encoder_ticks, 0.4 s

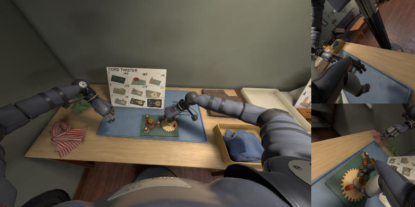R joints 51 50 -77 100 93 -53 -56, 435 -140 75, 1 -1 -100, -6 100 -1, 20, tips 14 30 124, 24 65 125, 6 64 124, -10 42 56, -22 42 51. L joints 70 51 -87 85 -64 83 79, 459 240 145, 0 0 -100, 64 77 0, 38, tips 15 -21 124, 24 -73 126, 6 -74 125, -10 -41 66, -21 -39 60. Torso joints 788. Camera 124 -9 691, 60 -7 -79, -12 -99 0
2631,2611,1167,3185,3102,1449,1410,20,14,30,124,24,65,125,6,64,124,-10,42,56,-22,42,51,2848,2625,1060,3014,1318,2988,2941,38,15,-21,124,24,-73,126,6,-74,125,-10,-41,66,-21,-39,60,788

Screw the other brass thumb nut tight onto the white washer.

2424,2642,1339,3347,2629,1504,2069,5,17,48,118,22,56,122,6,58,122,-10,43,56,-21,41,51,2849,2626,1060,3015,1318,2988,2941,38,15,-21,124,23,-73,125,6,-74,125,-10,-41,65,-22,-39,59,787
